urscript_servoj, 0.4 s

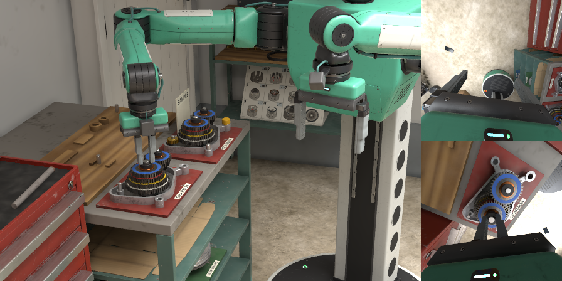R joints 95 53 -98 101 -89 86 -6, 594 -298 103, 1 -1 -100, -81 59 -1, 19. L joints 114 35 -101 76 -72 98 -139, 673 237 307, 0 0 -100, 0 -100 0, 110. Torso joints 599. Base. Camera 1765 772 836, -74 -55 -40, -58 81 -3
servoj([1.6613, 0.9216, -1.7106, 1.7618, -1.5451, 1.4932, -0.1039]) # right
rq_move(212) # right
servoj([1.9974, 0.6029, -1.7559, 1.3219, -1.2480, 1.7157, -2.4305]) # left
rq_move(0) # left
set_torso([0.599])
set_base([0.000, 0.000, 0.0000])

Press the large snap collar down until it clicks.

servoj([1.6527, 0.9179, -1.7136, 1.7567, -1.5467, 1.4891, -0.1061]) # right
servoj([1.9967, 0.5984, -1.7560, 1.3132, -1.2474, 1.7179, -2.4346]) # left
set_torso([0.598])
set_base([0.000, 0.000, 0.0006])
